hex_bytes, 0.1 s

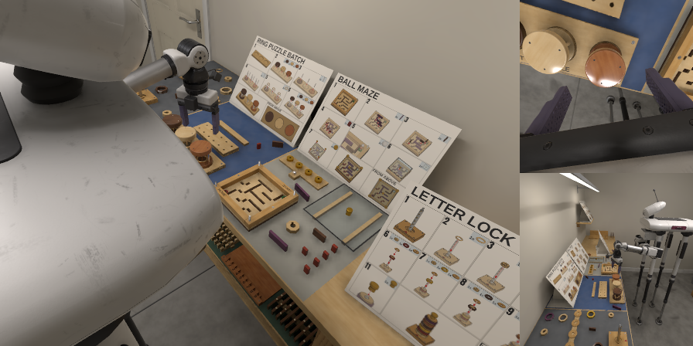R -162 539 829, 1 100 0, 92 0 -38, 95. Base. Camera 696, 3 66 75, 100 -4 0

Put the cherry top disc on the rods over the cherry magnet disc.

82C81278780080080017F800800800
